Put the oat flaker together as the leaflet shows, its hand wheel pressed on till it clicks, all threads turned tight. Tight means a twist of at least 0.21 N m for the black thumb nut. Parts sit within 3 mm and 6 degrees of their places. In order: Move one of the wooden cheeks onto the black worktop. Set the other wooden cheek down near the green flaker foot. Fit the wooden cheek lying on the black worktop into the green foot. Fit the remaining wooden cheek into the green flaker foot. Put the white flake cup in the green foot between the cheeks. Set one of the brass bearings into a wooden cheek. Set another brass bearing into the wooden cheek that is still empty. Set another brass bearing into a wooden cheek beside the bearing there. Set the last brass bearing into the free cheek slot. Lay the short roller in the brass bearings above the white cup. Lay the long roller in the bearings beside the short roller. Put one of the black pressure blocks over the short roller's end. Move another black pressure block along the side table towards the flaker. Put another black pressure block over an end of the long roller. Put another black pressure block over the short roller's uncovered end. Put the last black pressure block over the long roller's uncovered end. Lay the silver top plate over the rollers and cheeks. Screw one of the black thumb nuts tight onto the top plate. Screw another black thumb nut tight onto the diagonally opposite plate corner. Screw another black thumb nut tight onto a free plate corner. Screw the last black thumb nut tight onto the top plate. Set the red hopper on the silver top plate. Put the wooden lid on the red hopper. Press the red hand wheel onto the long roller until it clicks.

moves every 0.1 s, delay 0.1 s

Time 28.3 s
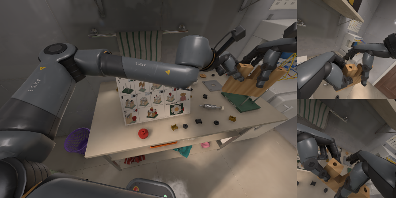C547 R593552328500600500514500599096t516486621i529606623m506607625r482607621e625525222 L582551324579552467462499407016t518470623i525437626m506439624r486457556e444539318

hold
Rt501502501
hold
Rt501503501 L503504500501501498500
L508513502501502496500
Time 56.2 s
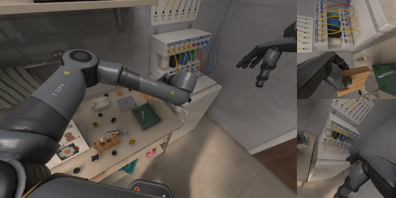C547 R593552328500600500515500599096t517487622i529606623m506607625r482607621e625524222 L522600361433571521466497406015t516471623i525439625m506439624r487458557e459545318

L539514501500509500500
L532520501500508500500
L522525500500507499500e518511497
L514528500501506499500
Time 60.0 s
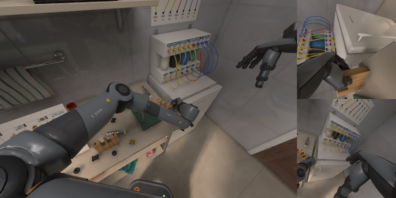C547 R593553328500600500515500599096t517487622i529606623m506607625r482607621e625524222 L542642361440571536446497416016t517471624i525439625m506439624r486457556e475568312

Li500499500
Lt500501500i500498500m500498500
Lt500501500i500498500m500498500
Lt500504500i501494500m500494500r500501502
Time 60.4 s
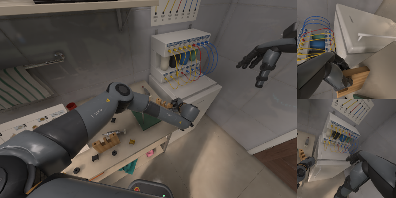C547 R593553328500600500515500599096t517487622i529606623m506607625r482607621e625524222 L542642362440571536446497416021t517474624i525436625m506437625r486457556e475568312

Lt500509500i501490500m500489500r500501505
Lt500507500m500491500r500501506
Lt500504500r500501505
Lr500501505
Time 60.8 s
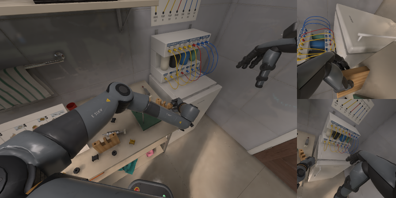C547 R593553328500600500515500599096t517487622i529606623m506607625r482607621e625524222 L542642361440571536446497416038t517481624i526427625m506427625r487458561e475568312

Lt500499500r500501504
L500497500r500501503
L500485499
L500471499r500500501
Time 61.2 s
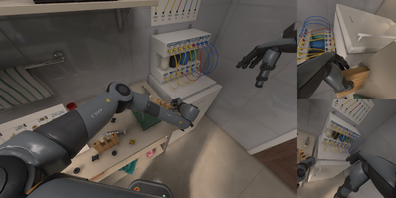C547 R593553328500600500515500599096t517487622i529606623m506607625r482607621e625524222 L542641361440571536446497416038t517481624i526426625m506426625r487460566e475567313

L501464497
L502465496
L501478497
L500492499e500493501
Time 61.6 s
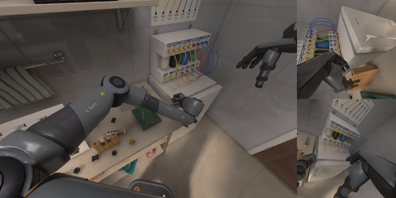C547 R593553328500600500515500599096t517487622i529606623m506607625r482607621e625524222 L543627360440571537445497416038t517480624i526426625m506426625r487460567e472561315

hold
hold
hold
hold
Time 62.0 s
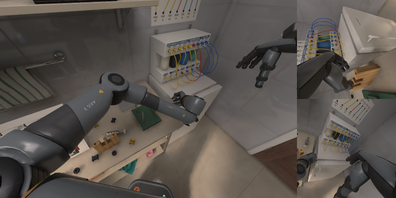C547 R593553328500600500515500599096t517487622i529606623m506607625r482607621e625524222 L543627360440571536446497416038t517480624i526426625m506426625r487460567e472560315

L496491497
L491480494
L486468491
L482460488e478478507
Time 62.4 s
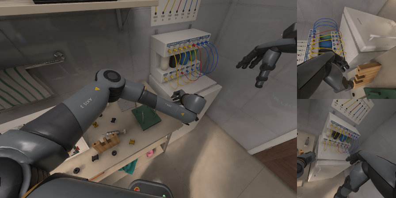C547 R593553328500600500515500599096t517487622i529606623m506607625r482607621e625524222 L539619358440571537445497416038t517480624i526426625m506426625r487460567e467556317

L481456487e477474506
L481455486e476474504
L481455486e478478502
L481455487e477478501
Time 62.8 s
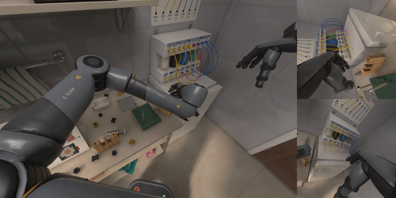C547 R593552328500600500515500599096t517487622i529606623m506607625r482607621e625524222 L531600352440571537445497417038t517480624i526426625m506426625r487460567e457545319

L481455487e479477499
L481456487e479480498
L481455487e480472495
L481455487e482455489
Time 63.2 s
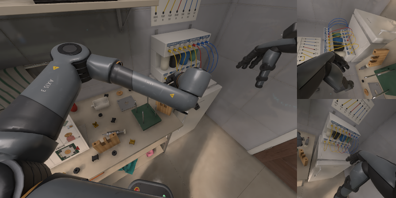C547 R593553328500600500514500599096t517487622i529606623m506607625r482607621e625524222 L523581346440571537445497417038t517480624i526426625m506426625r487460567e448535317

L481455487499499500500e482451485
L481456487e482455482
L485464489e485468485
L489475492e489483490
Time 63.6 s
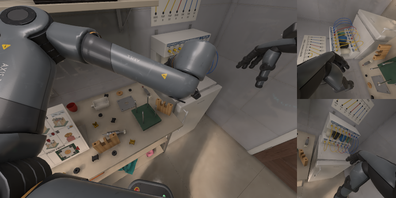C547 R593553328500600500515500599096t517487622i529606623m506607625r482607621e625524222 L516563341440571537445497416038t517480624i526426625m506426625r487460567e440517311

L494487497
hold
hold
hold
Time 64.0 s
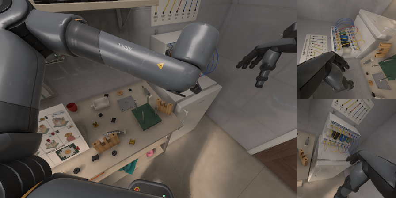C547 R593553328500600500515500599096t517487622i529606623m506607625r482607621e625524222 L514560340440571536445497416038t517480624i526426625m506426625r487460567e438515309

L500500499
hold
hold
L501502500499501499500
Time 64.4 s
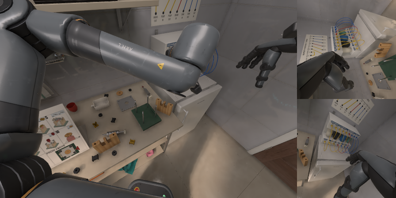C547 R593553328500600500515500599096t517487622i529606623m506607625r482607621e625524222 L514560340440571536445497416038t517480624i526426625m506426625r487460567e439516310

L501504500496502496500e494509503
L501507500494503493500e489516505
L501509500492504491500e485523506
L500509501490504489500e481527505
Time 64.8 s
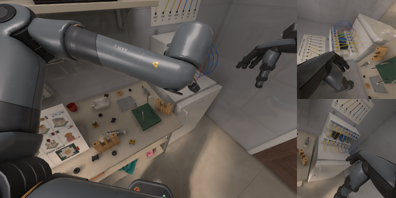C547 R593553328500600500515500599096t517487622i529606623m506607625r482607621e625524222 L515563339448579532442495419038t517480624i526426625m506426625r487460567e434522311

L499509502489504486500e475530503
L497507503490504485500e473533501
L494506504491504484500e470536498
L490504507492503483500e468538494
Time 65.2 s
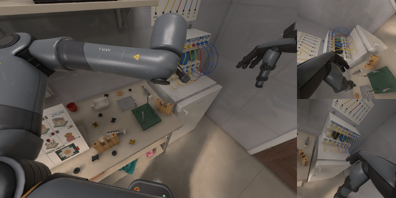C547 R593553328500600500514500599096t517487622i529606623m506607625r482607621e625524222 L515566340469593522435497424038t517480624i526426625m506426625r487460567e423536312

L485502509493502483500e467535489
L482501511495501484500e468535486
L480500512497500485500e470530483
Re500500501 L479500511499499487500e472525481
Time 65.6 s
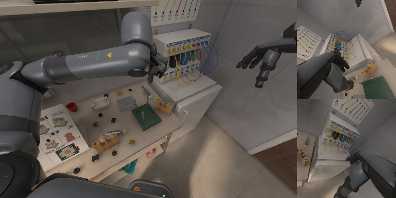C547 R593553328500600500514500599096t517487622i529606623m506607625r482607621e625524222 L508567344493599515434507425038t517480624i526426625m506426625r487460567e410550306

L478500510500498489500e475520480
L479500508500498491500e479518481
L482499507501499493500e484514484
L486499505501499496500e488509488
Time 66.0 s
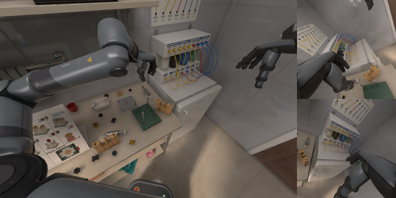C547 R593553328500600500515500599096t517487622i529606623m506607625r482607621e626525222 L500567348507599516438517424038t517480624i526426625m506426625r487460567e400558298

L490500503501499497500e492505491
L495500502
hold
hold
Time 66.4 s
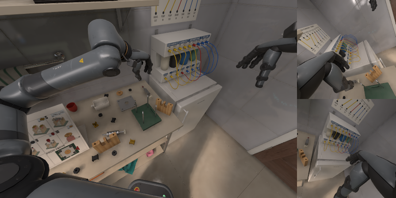C547 R593552328500600500515500599096t517487622i529606623m506607625r482607621e625524222 L497567349510598517439519423038t517480624i526426625m506426625r487460567e398559295

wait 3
L499500500
L498500500500499499500
L496500501499499498500e498506497
L494501502499499497500e497510495
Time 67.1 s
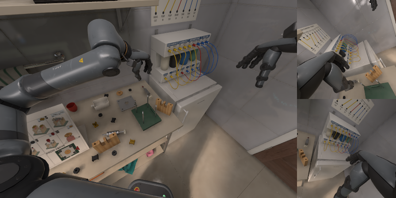C547 R593552328500600500515500599096t517487622i529606623m506607625r482607621e625524222 L497567350510598517440519423038t517480624i526426625m506426625r487460567e397560294

L492502503499499496500e496511493
L490501503500498495500e495512491
L487501504500497494500e493514488
L484502504499497493500e492516485
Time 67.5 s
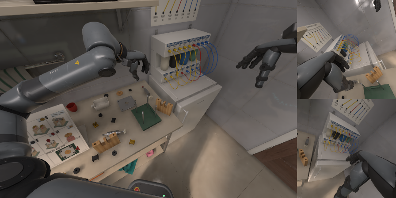C547 R593553328500600500515500599096t517487622i529606623m506607625r482607621e625525222 L493567351516597516443523421038t517480624i526426625m506426625r487460567e395566290

L481503505499496493500e490516482
L477503506500495493500e490516480
L473503507501494494500e489516477
L469503506501494494500e489516474
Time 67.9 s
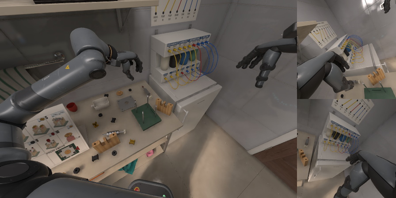C547 R593553328500600500515500599096t517487622i529606623m506607625r482607621e625524222 L484568353526595517451528418038t517480624i526426625m506426625r487460567e390573281

L465504506501493494500
L461504505501491494500
L458504504501490495500
L455504502502490496500e489508463
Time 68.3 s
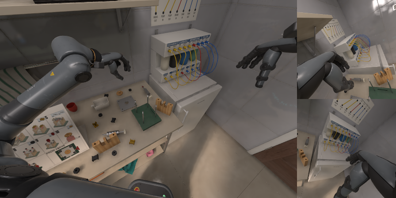C547 R593553328500600500514500599096t517487622i529606623m506607625r482607621e625524222 L469569356532592522464533413038t517480624i526426625m506426625r487460567e386579268

L452504500503490498500e489503461
L451504498503490499500e490501460
L450505495502489499500e492500460
L450506492501489500500e493497459
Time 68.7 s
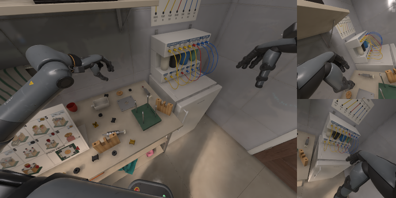C547 R593553328500600500515500599096t517487622i529606623m506607625r482607621e625525222 L448571356532590530478538410038t517480624i526426625m506426625r487460567e382580250

L450506490501489500500e495494459
L450504488501489501500e497492460
L451503486500489502500e498489461
L454501485500489503500e499485463
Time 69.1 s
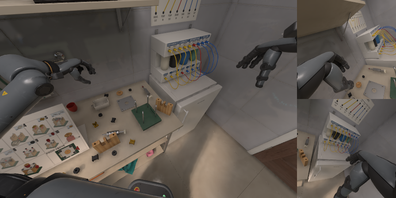C547 R593552328500600500515500599096t517487622i529606623m506607625r482607621e625524222 L426573351526589537493540408038t517480624i526426625m506426625r487460567e380577232

L457499484501490504500e500482464
L460496483501491505500e501481466
L464495483500492506500e502481471
L467494484500493506500e503481474
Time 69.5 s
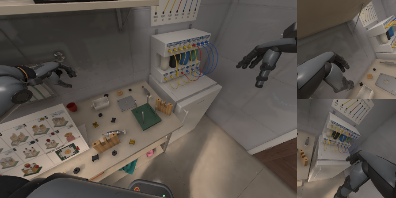C547 R593552328500600500515500599096t517487622i529606623m506607625r482607621e625524222 L407572344515590541504541409038t517480624i526426625m506426625r487460567e381569218

L471493486500494506500e503481478
L475492487500494506500e504482480
L479492488500495506500e504482482
L484493490500497505500e504483484
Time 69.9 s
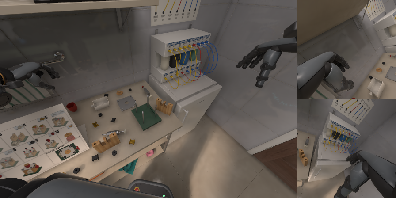C547 R593553328500600500515500599096t517487622i529606623m506607625r482607621e625525222 L394570338504591542509541409038t517480624i526426625m506426625r487460567e383562209

L487494492500497504500e503486489
L490494494500498504500e502489492
L493496495500499503500e502493495
L496497497500499502500e502494495
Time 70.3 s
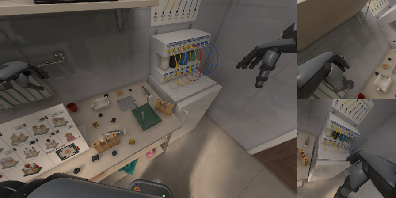C547 R593552328500600500515500599096t517487622i529606623m506607625r482607621e625524222 L389566334496591542510542410038t517480624i526426625m506426625r487460567e384556205

L498499499e501495497
hold
hold
hold
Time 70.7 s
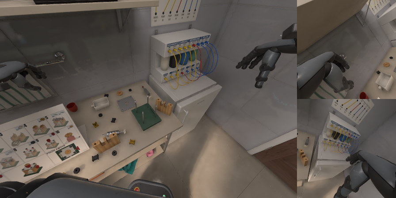C547 R593553328500600500515500599096t517487622i529606623m506607625r482607621e625525222 L388566334495591542510542410038t517480624i526426625m506426625r487460567e384556205

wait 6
R501500500
R504499500501501501500
R507497500502503503500
R510497500502504505500
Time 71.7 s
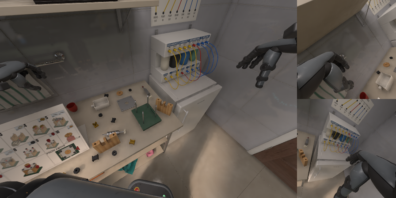C547 R594552328499600501516499599096t517487622i529606623m506607625r482607621e626526221 L388566334495591542510542410038t517480624i526426625m506426625r487460567e384556205

R512497500503504506500e506516497
R513497500503504507500e508521498
R512498502504505508500e508524500
R512501504504505510500e508528502
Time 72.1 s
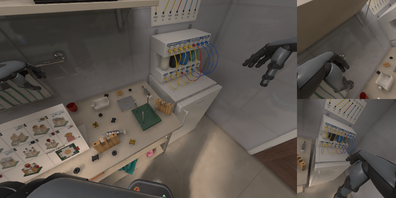C547 R599551329489599506522497597096t517487622i529606623m506607625r482607621e629534220 L388566334495591542510542410038t517480624i526426625m506426625r487460567e384556205

R509502506503504511500e508531506
R504503509503503512500e507533510
R497506513503502513500e505535517 L500500500
R489508516502500514500e504538524
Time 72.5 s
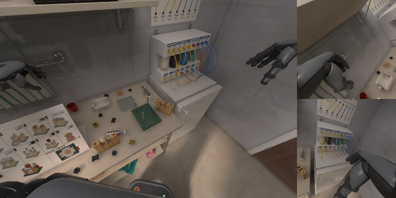C547 R601552332473596512528496596096t517487622i529606623m506607625r482607621e632549225 L388566334495591542510542410038t517480624i526426625m506426625r487460567e384556205

R479507520502498514500e500537531
R468507524501496514500e496535538
R456506527500493513500e491532547
R443502527500490511500e486527552
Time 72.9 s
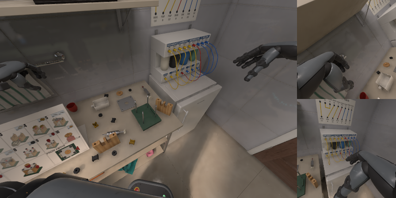C547 R590555341453588511524501597096t517487622i529606623m506607625r482607621e630564241 L388566334495591542510542410038t517480624i526426625m506426625r487460567e384556205

R430498525500488508500e480520557
R419494521499486506500e475512559
R409490515499485503500e469505560
R403488507500484500500e463498559
